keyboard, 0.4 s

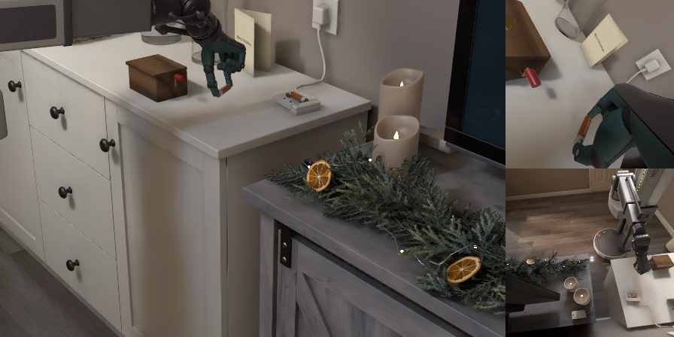R -61 636 1723, 11 99 -8, 47 2 88, 24, tips 15 15 122, 15 75 123, 7 32 70, -8 28 65, -17 31 57. Camera 698, 0 44 90, 100 -1 0

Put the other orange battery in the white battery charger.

> d60 r11 w11 q22 l8 x15
